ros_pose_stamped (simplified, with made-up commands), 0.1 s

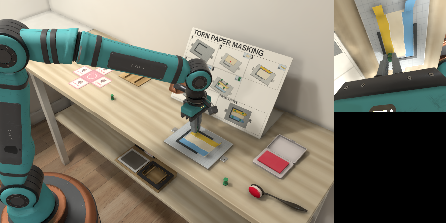R 634 -356 39, 0 0 -100, -99 -16 0, 11. Camera 37 -980 808, 47 62 -63, 78 -63 -4
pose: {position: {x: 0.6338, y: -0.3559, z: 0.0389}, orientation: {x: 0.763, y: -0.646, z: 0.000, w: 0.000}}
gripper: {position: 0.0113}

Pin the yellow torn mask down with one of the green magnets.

pose: {position: {x: 0.6346, y: -0.3566, z: 0.0441}, orientation: {x: 0.763, y: -0.646, z: 0.000, w: 0.000}}
gripper: {position: 0.0000}
